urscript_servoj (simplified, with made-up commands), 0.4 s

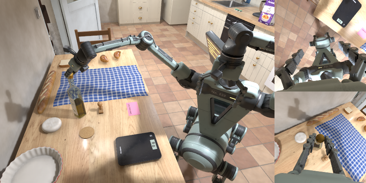R joints -22 133 15 64 86 -88 79, 518 -712 1089, 0 -71 -71, -100 0 0, 31. L joints 154 11 -109 75 -29 104 -120, 407 -15 1159, 0 0 -100, 0 -100 0, 116. Torso joints 237. Camera 977 17 1579, -66 -44 -61, -56 83 0
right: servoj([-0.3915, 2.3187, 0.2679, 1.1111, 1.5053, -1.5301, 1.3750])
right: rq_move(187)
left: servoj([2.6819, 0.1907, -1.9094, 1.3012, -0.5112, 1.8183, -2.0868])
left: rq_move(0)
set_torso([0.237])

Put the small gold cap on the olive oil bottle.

right: servoj([-0.3953, 2.3112, 0.2657, 1.1127, 1.5010, -1.5221, 1.3778])
right: rq_move(208)
